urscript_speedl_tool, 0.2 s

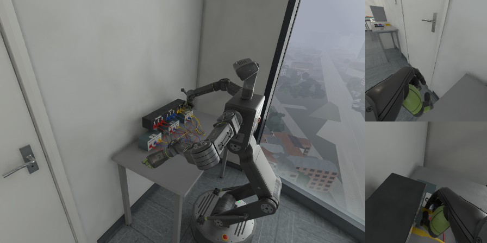R 56 723 1644, -45 89 5, 53 22 82, 0, tips 18 36 106, 19 55 108, 6 45 63, -10 43 56, -22 41 51. L -157 712 857, -41 76 50, 77 0 63, 11, tips 17 -29 107, 18 -66 108, 7 -43 74, -10 -41 66, -21 -39 60. Base. Camera 1609, 2 46 89, 100 -5 0

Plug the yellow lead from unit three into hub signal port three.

speedl(in_tool([0.029, -0.005, 0.007, 0.00, 0.02, 0.03]), a=5) # right
rq_move(255) # right
set_thumb([0.000, 0.000, 0.000]) # right
set_index([0.000, 0.000, 0.000]) # right
set_middle([0.000, 0.000, 0.000]) # right
set_ring([0.000, 0.000, 0.000]) # right
set_little([0.000, 0.000, 0.000]) # right
speedl(in_tool([-0.001, 0.001, -0.002, 0.00, 0.00, 0.00]), a=5) # left
rq_move(226) # left
set_thumb([0.000, 0.000, 0.000]) # left
set_index([0.000, 0.000, 0.000]) # left
set_middle([0.000, 0.000, 0.000]) # left
set_ring([0.000, 0.000, 0.000]) # left
set_little([0.000, 0.000, 0.000]) # left
set_base([-0.001, 0.000, 0.00])
